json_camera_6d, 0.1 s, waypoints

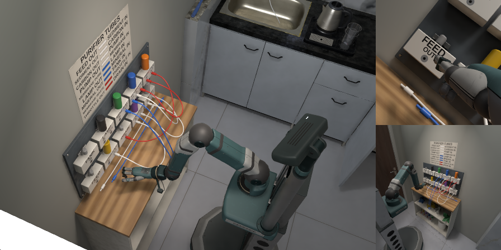R -286 275 1838, -58 46 67, -79 -50 -34, 0, tips 62 97 79, 23 81 105, 5 86 113. Base. Camera 2517, 6 -59 -80
{"arm": {"position": [-0.286, 0.275, 1.838], "rotation": [-0.181, 0.732, -0.657, -0.792, -0.505, -0.344], "gripper": 0.000, "thumb": [0.062, 0.097, 0.079], "index": [0.023, 0.081, 0.105], "middle": [0.005, 0.086, 0.113]}, "base": [0.000, 0.000, 0.000]}

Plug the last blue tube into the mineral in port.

{"arm": {"position": [-0.308, 0.276, 1.873], "rotation": [-0.179, 0.732, -0.657, -0.792, -0.503, -0.345], "gripper": 0.000, "thumb": [0.065, 0.095, 0.080], "index": [0.024, 0.081, 0.104], "middle": [0.005, 0.084, 0.111]}, "base": [0.000, 0.000, 0.000]}
